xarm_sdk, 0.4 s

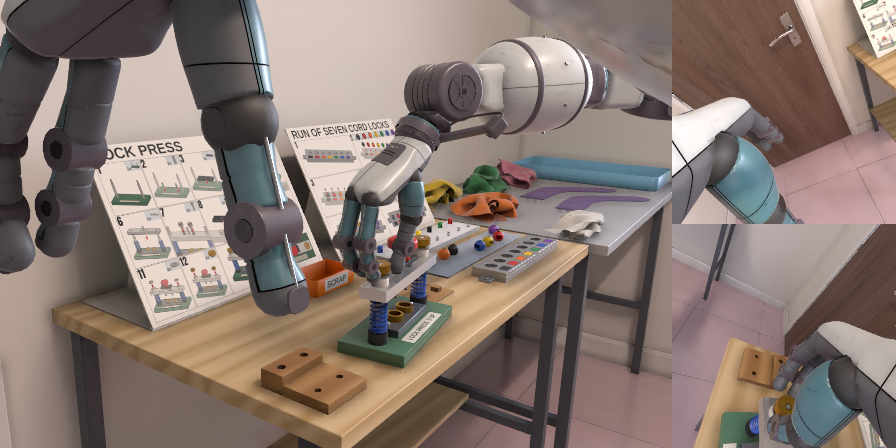R 708 -101 137, 1 -1 -100, 43 90 0, 29, tips 22 33 153, 34 84 155, 10 82 154. L 598 428 307, 0 0 -100, -100 0 0, 119, tips 22 14 152, 30 -130 154, 6 -130 154. Base. Camera 396 625 387, 45 -86 -24, -88 -47 2
right.set_servo_cartesian([707.9, -100.7, 137.0, -179.9, 1.0, 154.3])
right.set_gripper_position(209)
right.move_thumb(22.3, 33.2, 152.8)
right.move_index(34.3, 83.6, 154.5)
right.move_middle(9.5, 82.1, 154.1)
left.set_servo_cartesian([597.8, 428.2, 306.7, 180.0, 0.0, -89.9])
left.set_gripper_position(850)
left.move_thumb(21.5, 13.6, 151.9)
left.move_index(29.9, -129.6, 153.6)
left.move_middle(5.8, -130.2, 154.5)
base.move(0.0, 0.0, 0.0)

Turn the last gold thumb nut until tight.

right.set_servo_cartesian([709.3, -100.3, 136.5, -179.8, 0.0, 192.2])
right.move_thumb(21.9, 33.7, 152.7)
right.move_index(34.3, 83.9, 154.5)
right.move_middle(9.5, 82.3, 154.1)
left.set_servo_cartesian([598.1, 428.3, 306.3, 179.9, 0.0, -89.9])
base.move(0.1, 0.0, 0.0)
